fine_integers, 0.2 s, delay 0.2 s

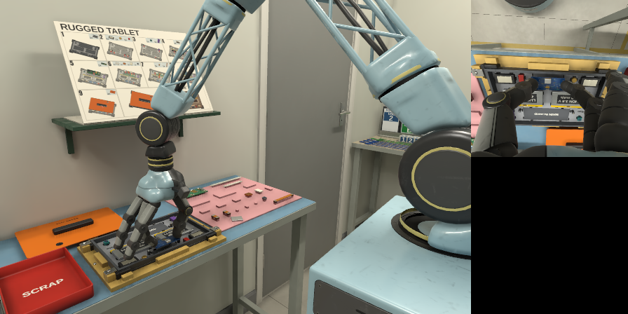R 625 153 65, 0 1 -100, 9 100 1, 44, tips 0 -35 176, 30 109 169, 0 32 178, -30 107 169. Base. Camera -9 570 461, 66 -71 -25, -73 -68 0
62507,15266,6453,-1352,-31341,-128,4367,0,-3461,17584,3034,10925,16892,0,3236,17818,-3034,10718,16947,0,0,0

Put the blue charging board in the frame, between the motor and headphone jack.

62627,15356,5738,-1349,-31254,-148,2879,0,-2668,17389,3034,11178,16663,0,2015,17525,-3034,10894,16814,-1,0,0
